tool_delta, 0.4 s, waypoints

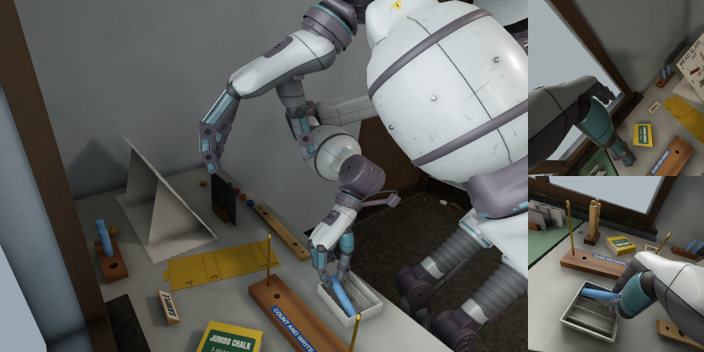R 173 564 564, 13 96 -25, -90 1 -44, 4, tips 22 40 153, 24 74 155, 9 56 78. L 1 190 437, 0 100 0, 97 0 23, 119, tips 22 14 152, 30 -130 154, 6 -130 154. Base. Camera 1400, 1 46 89, 100 -2 0

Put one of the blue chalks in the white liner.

R501500500500500500499t499499500i500500500m500500500
